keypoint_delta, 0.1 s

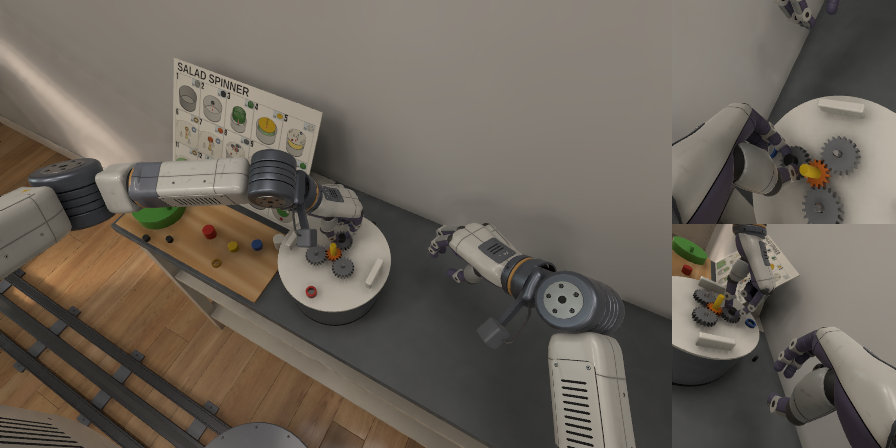R 177 555 289, -18 94 30, -48 -35 81, 27, tips 15 26 124, 24 68 126, 6 68 125, -9 40 66, -21 39 60. L -1 602 374, 0 100 0, -93 0 -36, 3, tips 15 -33 124, 16 -59 125, 6 -44 64, -10 -42 57, -22 -41 51. Base. Camera 753, -2 83 55, 100 2 0

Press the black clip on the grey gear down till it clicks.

R500500500498499503502502496t500499500i500500500m500500500r500500500l500500500 L500501500504499502496499499t501494498i501506498m500499499r500499499l500499499 B500500500
